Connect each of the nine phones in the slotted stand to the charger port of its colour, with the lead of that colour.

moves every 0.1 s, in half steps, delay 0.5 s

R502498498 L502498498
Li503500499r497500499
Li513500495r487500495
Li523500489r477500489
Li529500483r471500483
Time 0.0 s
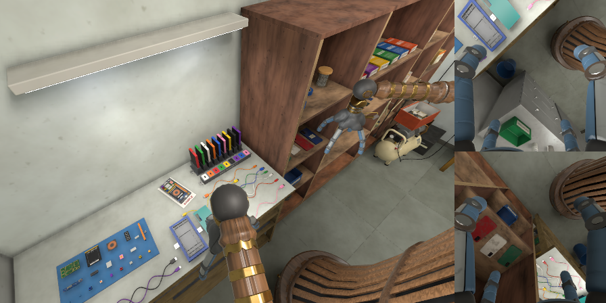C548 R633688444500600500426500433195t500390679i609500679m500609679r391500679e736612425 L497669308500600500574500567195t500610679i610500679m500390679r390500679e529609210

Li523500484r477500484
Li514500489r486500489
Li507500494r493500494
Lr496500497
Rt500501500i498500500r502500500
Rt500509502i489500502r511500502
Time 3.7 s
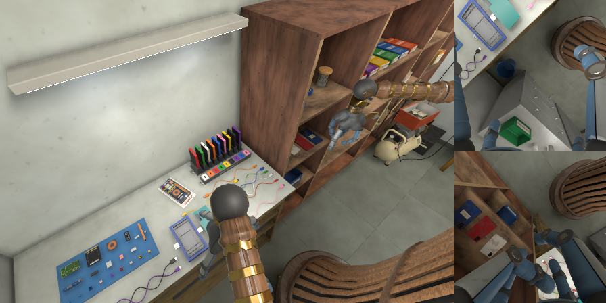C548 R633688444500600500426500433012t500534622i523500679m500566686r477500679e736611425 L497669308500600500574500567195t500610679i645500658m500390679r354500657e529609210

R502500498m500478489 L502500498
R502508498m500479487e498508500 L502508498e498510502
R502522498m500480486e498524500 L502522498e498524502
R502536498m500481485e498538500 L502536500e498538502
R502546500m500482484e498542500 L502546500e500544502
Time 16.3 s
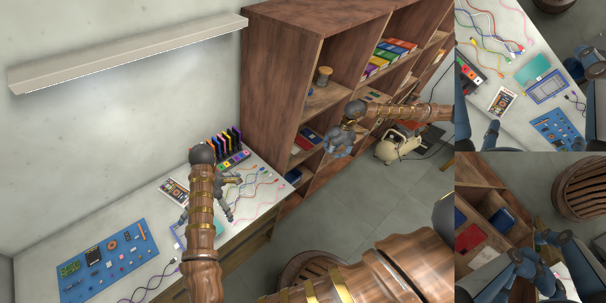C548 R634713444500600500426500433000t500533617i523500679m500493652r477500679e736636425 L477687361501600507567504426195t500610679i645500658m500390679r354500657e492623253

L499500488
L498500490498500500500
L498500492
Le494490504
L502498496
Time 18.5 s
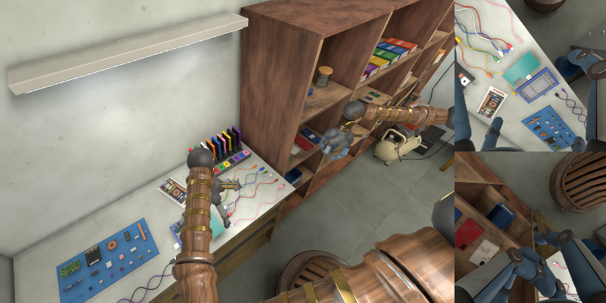C548 R625710438495600501419496441000t500533617i523500679m500493652r477500679e733640424 L476688354500600501567500426176t500598679i645500658m500402679r354500657e489616250

R426472449501524514500e433548469 L502498498t500492500m500511500
R426472447499524514500e430546465 Lt500492500m500511500
R426470447501524516500e428546461 Lt500492500m500512500
R426472447501524516500 Lt500492500m500512500
R426472447501524514500 Lt500492500m500512500
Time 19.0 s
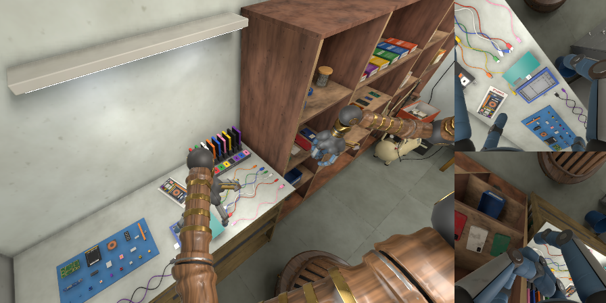C548 R603702424483598504409486461000t500533617i523500679m500493652r477500679e719655417 L476688354500600501567500426150t500588679i645500658m500418679r354500657e489616250

R428472449501524514500 Lt500492500m500512500
R432474451501524514500e423534438 Lt500490500m500512500
R446478460501518512500e437528441 Lt500489500m500513500
R463484472502512508500e456516456 Lt500488500m500513497
R483492487502506504500e477508477 Lt500488500m500506500
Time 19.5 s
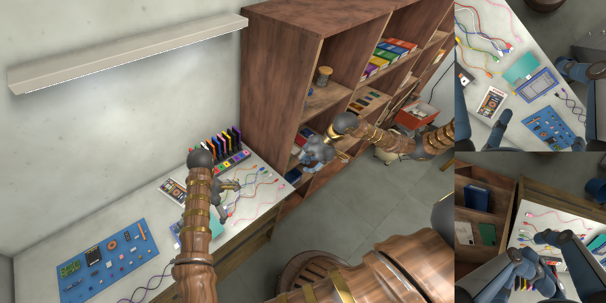C548 R582694409471595510405473483000t500533617i522500679m500493651r478500679e700667407 L476688354500600501567500426121t500576679i645500658m500435679r354500657e489617250

L504498502498500502500t500487499m500505497
Lt500487499
R504500500500500502500 L504498500500500500500t500496499m500507497r501500500
Lt500484495i495500504m500524489r503500503
R504498498t500501505 Lt500497499i501500500m500499500r500500499
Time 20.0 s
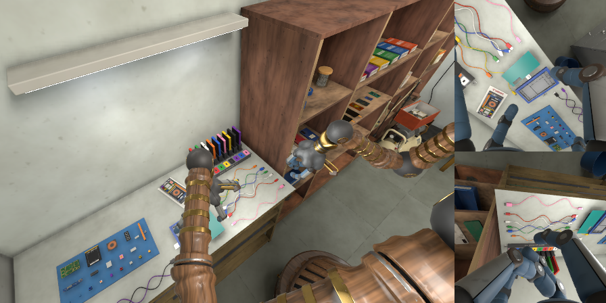C548 R566688399465592516406465499000t500533617i522500679m500493652r478500679e682675392 L476688353500600501567500426087t500560679i645500658m500454678r354500657e489616250

Lt500497499m500496501r499500499
Lt500503500m500487505
L504496502t500501499r495500496
R504498502
Lr496500496
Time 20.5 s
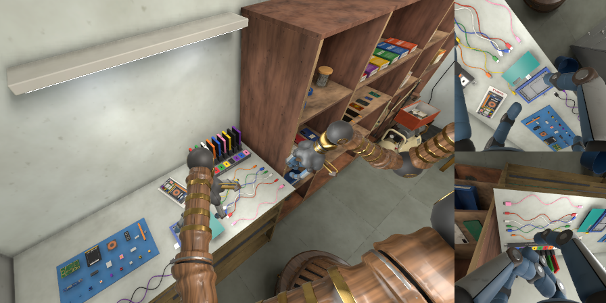C548 R566688399464592516407464499000t500533617i522500679m500493651r478500679e681675392 L476688354500600500567500426054t500542676i644500659m500468672r355500658e489616250

Lm500499500r499500499
hold
hold
R504500500m500487489 L504498500r501500501 B501502499
B502510498
